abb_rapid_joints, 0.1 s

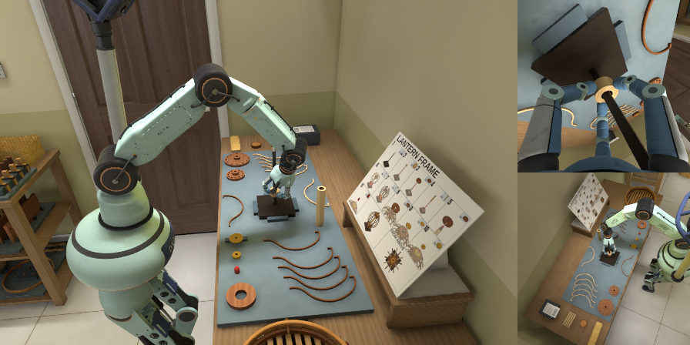R joints -10 43 93 32 53 -134, 470 196 104, -24 40 -88, -46 76 47, 32, tips 0 -21 143, 24 10 145, -24 10 146. Torso joints 307. Base. Camera 377 -892 851, 2 86 -52, 100 -6 -5
MoveAbsJ [-9.9,43.4,92.9,31.8,53.3,-133.6], vmax, fine, tool0;
g_MoveTo 32.1;
Set_thumb [0.0,-20.5,143.2];
Set_index [24.0,9.8,145.4];
Set_middle [-23.5,10.4,145.6];
Set_torso [307.1];
Set_base [0.0,0.0,0.0];

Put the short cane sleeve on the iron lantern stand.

MoveAbsJ [-10.0,46.3,92.6,33.0,50.9,-135.1], vmax, fine, tool0;
g_MoveTo 17.0;
Set_thumb [0.0,-18.9,142.7];
Set_index [11.0,8.5,141.2];
Set_middle [-9.6,8.8,141.4];
Set_base [-0.2,-0.1,0.0];
